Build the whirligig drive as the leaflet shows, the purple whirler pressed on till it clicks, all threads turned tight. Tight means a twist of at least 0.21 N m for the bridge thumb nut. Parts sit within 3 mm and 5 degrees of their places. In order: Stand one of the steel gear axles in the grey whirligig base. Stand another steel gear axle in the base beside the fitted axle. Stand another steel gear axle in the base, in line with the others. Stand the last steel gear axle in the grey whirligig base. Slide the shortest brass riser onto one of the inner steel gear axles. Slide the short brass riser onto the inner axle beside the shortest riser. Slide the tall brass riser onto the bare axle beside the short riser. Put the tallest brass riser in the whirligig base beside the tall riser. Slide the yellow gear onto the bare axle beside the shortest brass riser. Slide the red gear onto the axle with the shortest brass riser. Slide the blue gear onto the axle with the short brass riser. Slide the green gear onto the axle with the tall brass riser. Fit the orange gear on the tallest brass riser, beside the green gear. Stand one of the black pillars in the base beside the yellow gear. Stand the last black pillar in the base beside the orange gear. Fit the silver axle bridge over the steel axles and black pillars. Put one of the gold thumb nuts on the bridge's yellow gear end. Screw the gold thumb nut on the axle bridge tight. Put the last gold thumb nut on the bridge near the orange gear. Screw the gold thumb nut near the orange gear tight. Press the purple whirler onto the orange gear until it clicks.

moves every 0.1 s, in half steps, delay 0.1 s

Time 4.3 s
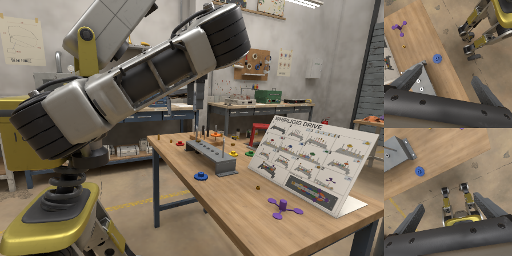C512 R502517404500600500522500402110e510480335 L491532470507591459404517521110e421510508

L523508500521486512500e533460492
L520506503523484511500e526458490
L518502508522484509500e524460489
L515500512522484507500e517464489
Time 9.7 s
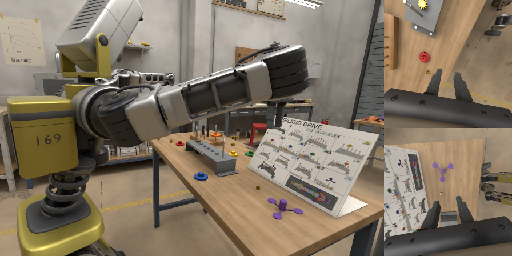C512 R567532408500600500419500441036e540493343 L461546546500600500419500441028e410496494

B500500581
B500500579
B500500577
B500500573
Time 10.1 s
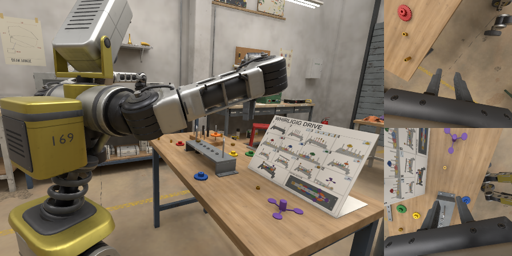C512 R555532443500600500436500423036e545493373 L419546550500600500436500423028e382496488

B500500569
L502500499 B500500564
B500500559
B500500552
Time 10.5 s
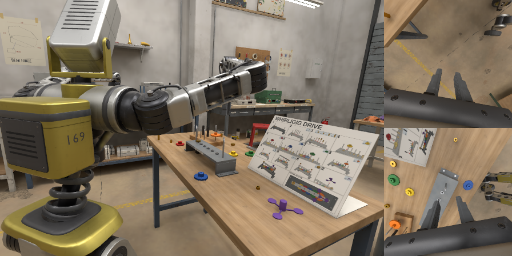C512 R537532469500600500454500411036e543493399 L382546546500600500454500411028e359496477

R501500497 B500500545
L503500501 B500500538
B500500531
B500500523
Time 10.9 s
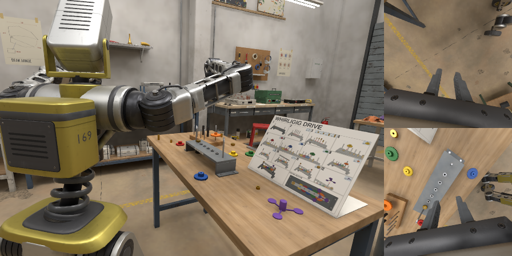C512 R525532483500600500466500406036e538493416 L360546539500600500466500406028e346496467

B500500514
R502500499 L503500501 B500500506
B505500501
R502500499 B515500499
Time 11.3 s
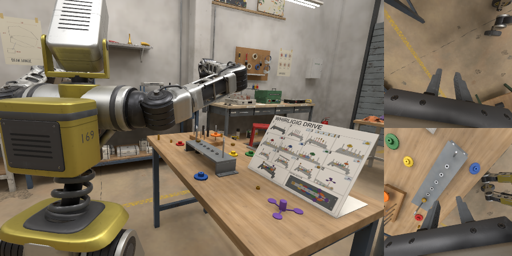C512 R518532490500600500472500404036e536493422 L351546535500600500472500404028e342496464

B528500500
B539500500
B548500500
B555500500
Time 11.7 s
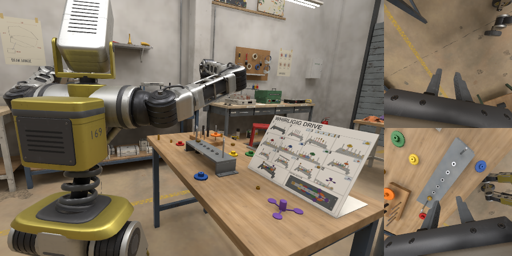C512 R520532500500600501472501404036e538493432 L353546546500600501472501404028e343496474

L500500500 B561500501
B564500501
B564500500
B563500500
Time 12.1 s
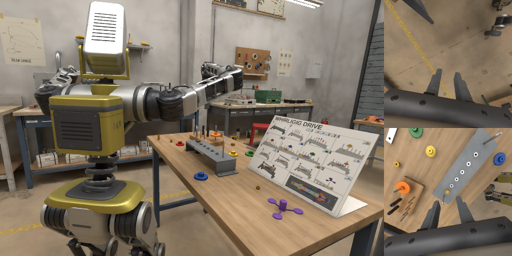C512 R523532522500600501472500404036e542493458 L356546568500600500472500404028e347496500

B559500500
B553500500
B545500500
B535500500
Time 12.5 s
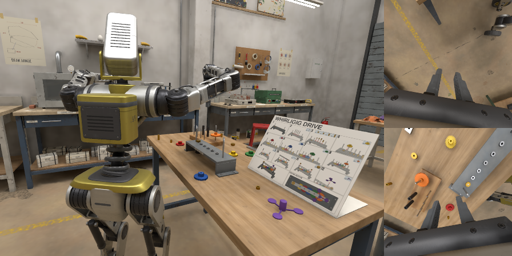C512 R527532552500600500472500404036e545493484 L360547598500600500472500404028e351496526

B524500500
R499498496500500500500 B513500500
B503500498
B499500491
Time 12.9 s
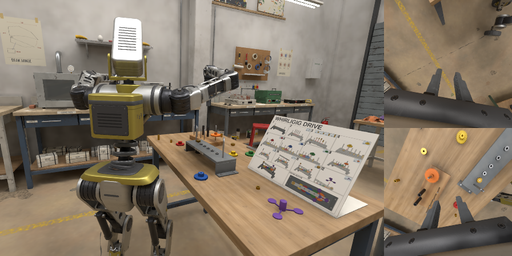C512 R529532564500600500472500404036e547493496 L362547610500600500472500404028e352496538

R501498497 B499500480
L503500501 B500500468
R504502501 B501500458
L503500501 B501500449
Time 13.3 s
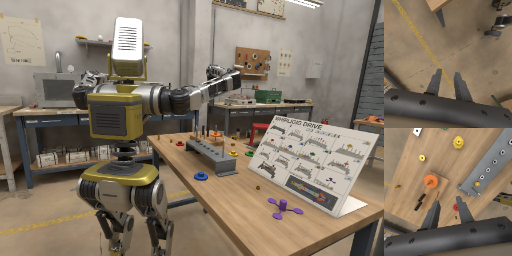C512 R535532558500600500467500406036e549493489 L370546613500600500467500406028e357496542

L503500501500502500500 B500500441
B500500435
R501500497 B500500430
B500500425
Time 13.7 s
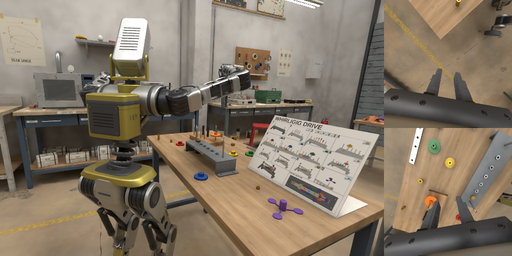C512 R552532538500600500451500413036e554493467 L400546621500600500450500413028e375496554

L502500499 B500500422
B500500422
B500500423
B500500425
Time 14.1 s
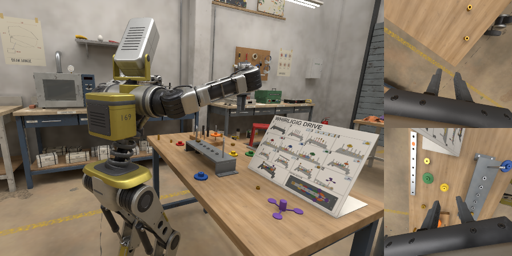C512 R569532507500600500432500427036e555494438 L441546624500600500431500428028e401496564

B500500429
B500500434
B500500440
L498500501 B500500448
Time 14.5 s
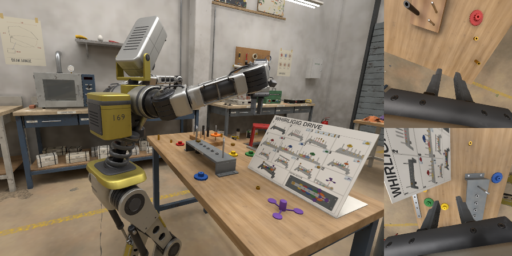C512 R578532479500600500419500442036e549494412 L475546619500600500418500442028e426496568

B500500457
R499500503 B500500467
L499500503 B500500477
L497500503 B500500488
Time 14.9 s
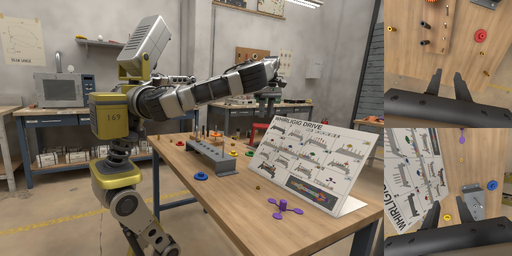C512 R580532455500600500410500455036e543494396 L501546609500600500410500456028e442496568

R499500503 L496500501500498500500
hold
hold
hold
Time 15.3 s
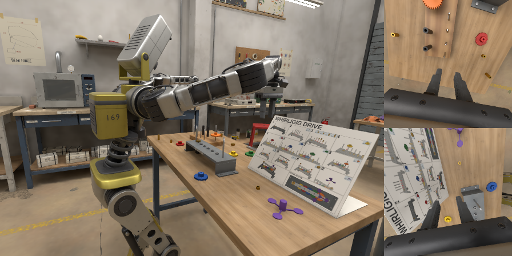C512 R580532453500600500410500457036e542493394 L504546608500600500410500457028e444496568

hold
L506512498
L513526495500502500500
L517530494
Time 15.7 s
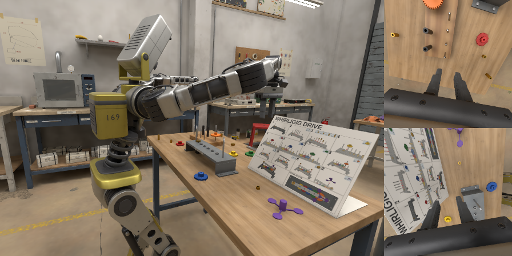C512 R580532453500600500410500457036e542493394 L504547608500600500410500457028e444496568

L514526497500502500500
L508516497
hold
hold
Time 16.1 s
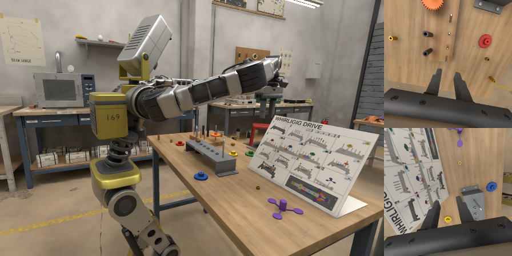C512 R580532453500600500410500457036e542493394 L507553607500600500409500459028e447499567

hold
L501514502
L503532503
L504558505
L506574504
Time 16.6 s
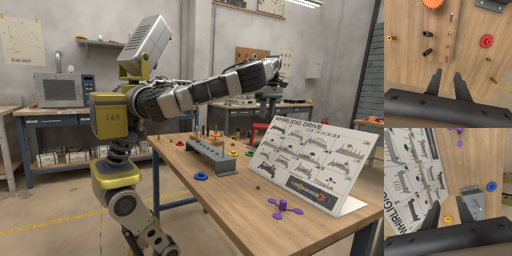C512 R580532453500600500410500457036e542493394 L507556608500600500409500459028e447501568

L504576505
L503570503
L503566501
L500560500
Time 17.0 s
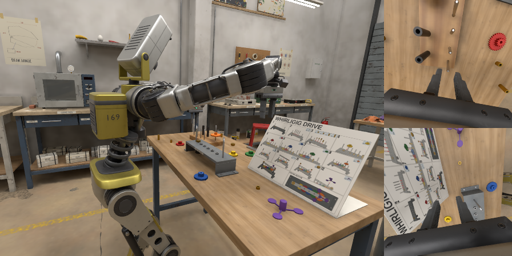C512 R580532453500600500410500457036e542493394 L508572608500600500409500459028e449509568

L500548500
L500534500
L502524499
L500516500
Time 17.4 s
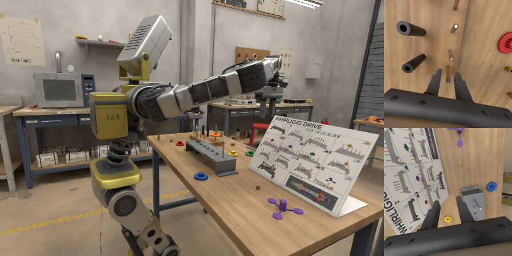C512 R580532453500600500410500457036e542493394 L508583608500600500409500459028e450514568

L500508500
L500502500
hold
L500500500500500500472
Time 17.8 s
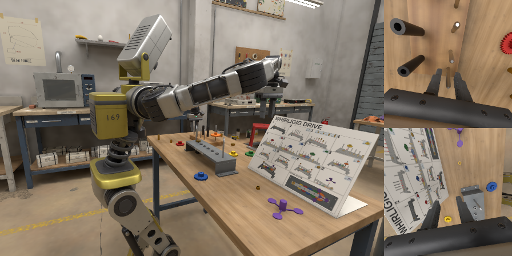C512 R580532453500600500410500457036e542493394 L508585608500600500409500459028e450516568

hold
hold
hold
hold
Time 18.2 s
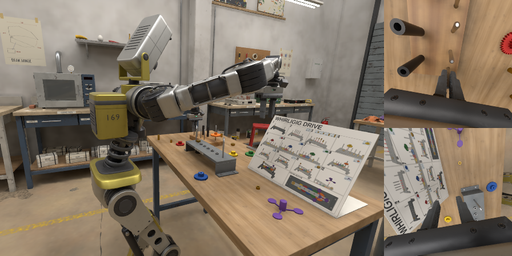C512 R580532453500600500410500457036e542493394 L508585608500600500409500459007e450516568

hold
L500484500
L502464499
L501436497
L500416489
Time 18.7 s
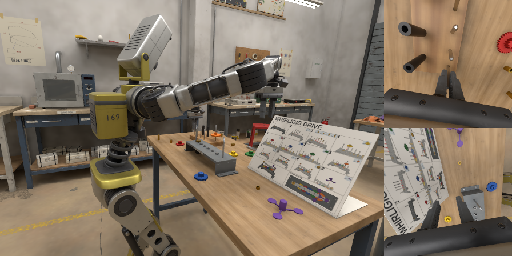C512 R580532453500600500410500457036e542493394 L508580608500600500409500459007e450514568

L500402466e474432505
L502404442
L506424415
L507448395
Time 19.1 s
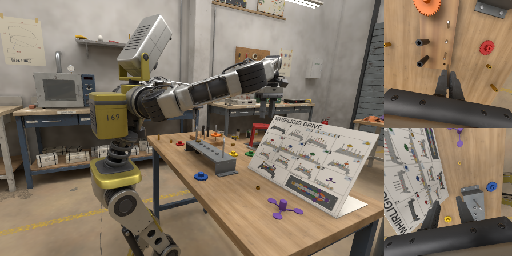C512 R580532453500600500410500457036e542493394 L509559599500600501409501459007e444500569

L508462387
L509468382
L510470381e499464485
L510472381e508462480
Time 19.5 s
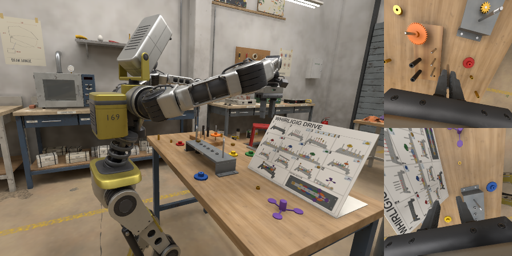C512 R580532453500600500410500457036e542493394 L510551574500600501409500459007e439491568

L510472381e515464476
L509470382
L509470382
L509470384
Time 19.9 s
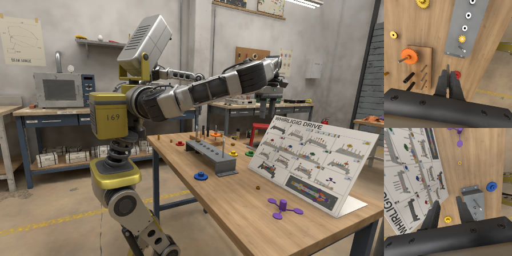C512 R580532453500600500410500457036e542494394 L512544548500600501409500459007e441483563

L508472393
L507476408e527472463
L504484435
L504490458
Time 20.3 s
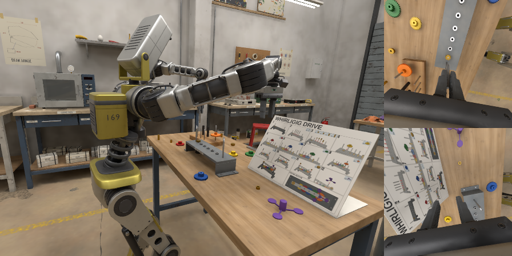C512 R580532453500600500410500457036e542493394 L514539526500600501409500459007e447477556

L501496480
L501498496
hold
hold
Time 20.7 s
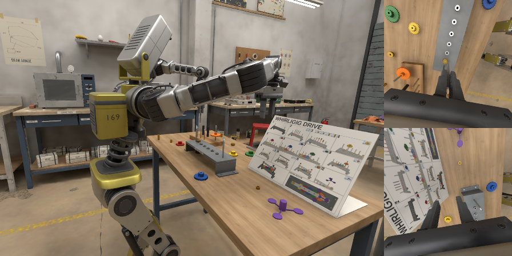C512 R580532453500600500410500457036e542493394 L514538522500600500409500459007e449475553

hold
hold
L502518499
L503536497
L505550496
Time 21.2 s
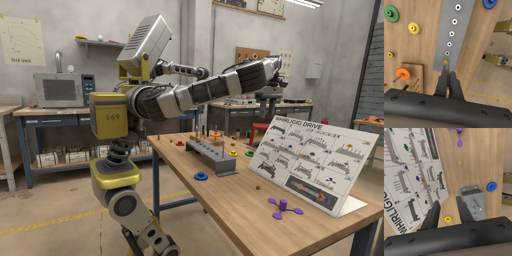C512 R580532453500600500410500457036e542493394 L514541522500600500409500459007e450476553

L505558496
L505562496
L505562496
L505560496e519518495
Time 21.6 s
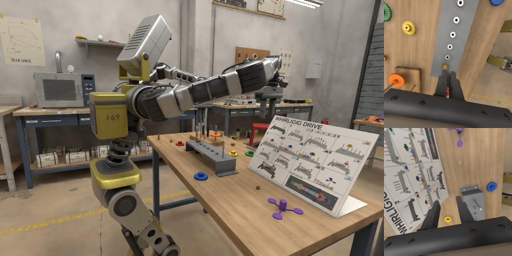C512 R580532453500600500410500457036e542493394 L515553522500600500409500458007e453481554

L505554496502500499500e519518495
L506544498e516518498
L502536499e513516500
L502528499e508512499
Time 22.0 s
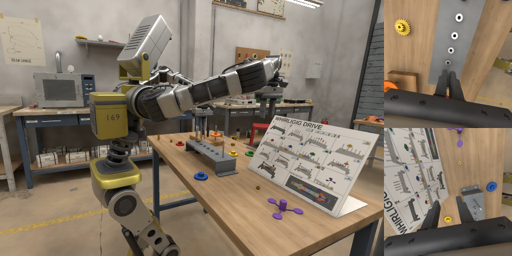C512 R580532453500600500410500457036e542493394 L516565521500600501409500458007e457485554

L499524498e506510500
L500522500
L500520500
L500520500
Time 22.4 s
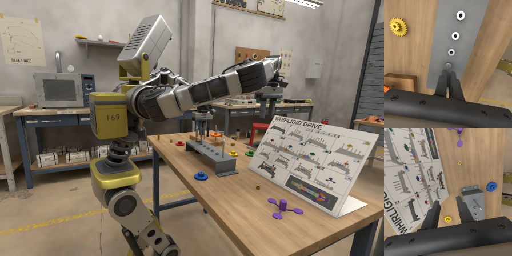C512 R580532453500600500410500457036e542493394 L516570521500600501409501459007e459487554

L500518500
L500512500
hold
hold
